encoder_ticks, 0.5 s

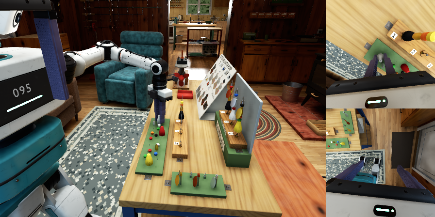R joints 154 32 -115 91 142 -104 53, 359 -169 1199, 0 0 -100, 0 -100 0, 128. L joints 65 95 -74 109 89 -81 70, 336 500 832, 0 0 -100, 83 -55 0, 24. Torso joints 303. Base. Camera 606 -350 1318, -26 86 -43, 96 29 0
3801,2416,744,3080,3662,863,2652,128,2786,3132,1211,3286,3065,1122,2848,24,303,0,0,2048

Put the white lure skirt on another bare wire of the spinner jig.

3800,2416,744,3079,3662,863,2652,128,2812,3112,1255,3282,3078,1054,2849,0,303,0,0,2048
